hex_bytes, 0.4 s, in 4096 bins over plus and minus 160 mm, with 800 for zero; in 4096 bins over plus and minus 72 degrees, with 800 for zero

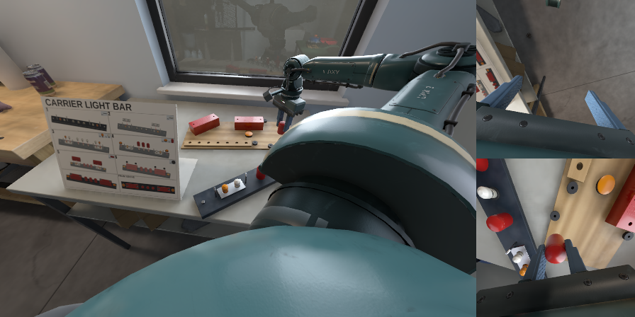R 177 361 531, 0 100 1, -49 0 87, 32. L -498 189 20, 0 100 0, -62 0 -78, 110. Base. Head -52 46. Camera 474, 0 72 70, 100 0 0

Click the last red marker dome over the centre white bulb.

B434E37F9800800800C81800800800800800800000800800800800800
